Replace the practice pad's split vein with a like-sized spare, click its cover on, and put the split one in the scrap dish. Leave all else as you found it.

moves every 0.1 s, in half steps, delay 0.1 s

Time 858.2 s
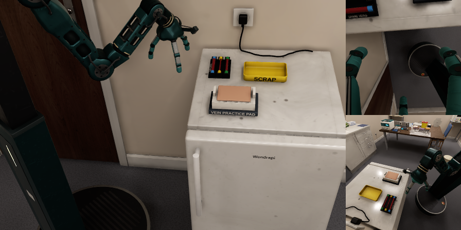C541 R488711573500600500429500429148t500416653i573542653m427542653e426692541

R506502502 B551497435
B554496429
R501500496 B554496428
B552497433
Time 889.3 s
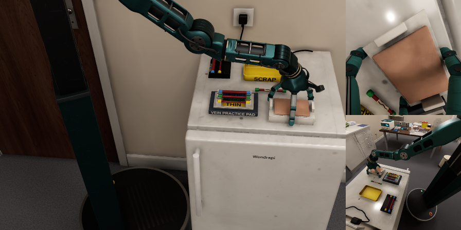C541 R587742530500600500406500465139t500422653i568539653m433539653e508668535

Rt500507500i505503500m510494500
Rt500505500m504497500
Rt500505500m504497500
Rt500502500i499500500m501499500
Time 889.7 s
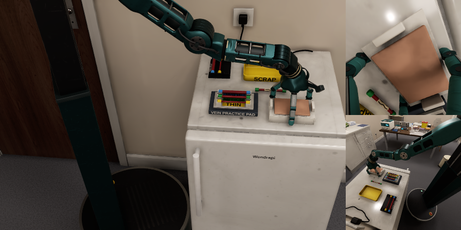C541 R587742530500600500406500465128t500432653i571541653m442533652e508668535

Rt500514501i472484505m526485499
Rt500534498i446469499m549472488
R500496500t500548491i429459485m561465473
R500480500
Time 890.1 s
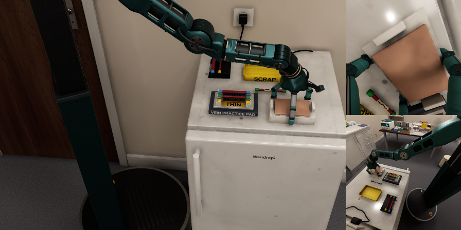C541 R587742530500600500406500465110t500446654i569540653m452528653e507668535

R499456498t500532492i428458487m554469473
R494432501t500525494i429459491m543476480
R483418507t500516496i437464497m536479485
R454434519t500509499i446469502m528484491
